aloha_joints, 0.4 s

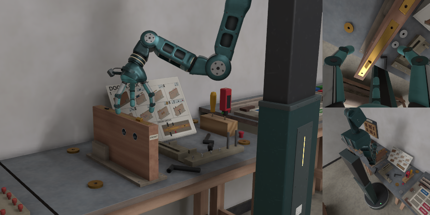R joints -34 7 110 28 -87 139, 359 252 252, 0 0 -100, -14 -99 0, 117, tips 0 -68 155, 57 33 155, -57 33 155. Torso joints 837. Base. Camera -689 1244 592, 66 -72 -23, -74 -68 0
[-0.596, 0.116, 1.921, 0.495, -1.527, 2.419, 0.79, 0.000, -0.068, 0.155, 0.057, 0.033, 0.155, -0.057, 0.033, 0.155, 0.837, 0.000, 0.000, 0.000]

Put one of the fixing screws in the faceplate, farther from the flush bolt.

[-0.596, 0.116, 1.921, 0.495, -1.527, 2.419, 1.00, 0.000, -0.084, 0.152, 0.072, 0.042, 0.153, -0.072, 0.042, 0.153, 0.837, 0.000, 0.000, 0.000]
